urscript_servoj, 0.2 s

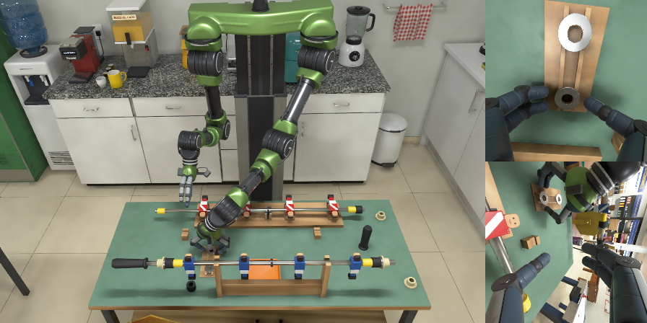R joints 14 -16 138 1 -101 -12, 476 -297 1003, 87 -6 -49, 49 3 87, 47, tips 0 -33 146, 12 31 146, -12 31 147. L joints -34 44 40 36 -65 114, 604 -199 861, 0 0 -100, 0 -100 0, 46, tips 0 32 130, 12 -31 130, -12 -31 131. Torso joints 654. Base. Camera 1513 -24 2022, -78 -4 -62, -2 100 -3
servoj([0.2490, -0.2853, 2.4135, 0.0247, -1.7585, -0.2138]) # right
rq_move(160) # right
set_thumb([0.000, -0.033, 0.146]) # right
set_index([0.012, 0.031, 0.146]) # right
set_middle([-0.012, 0.031, 0.147]) # right
servoj([-0.5875, 0.7753, 0.7032, 0.6339, -1.1280, 1.9841]) # left
rq_move(162) # left
set_thumb([0.000, 0.032, 0.130]) # left
set_index([0.012, -0.031, 0.130]) # left
set_middle([-0.012, -0.031, 0.131]) # left
set_torso([0.654])
set_base([0.000, 0.000, 0.0000])

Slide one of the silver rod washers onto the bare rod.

rq_move(159) # right
set_middle([-0.012, 0.032, 0.147]) # right
servoj([-0.5877, 0.7781, 0.6975, 0.6347, -1.1255, 1.9823]) # left
rq_move(180) # left
set_thumb([0.000, 0.027, 0.130]) # left
set_index([0.012, -0.026, 0.130]) # left
set_middle([-0.012, -0.026, 0.131]) # left
set_base([0.000, 0.000, -0.0002])
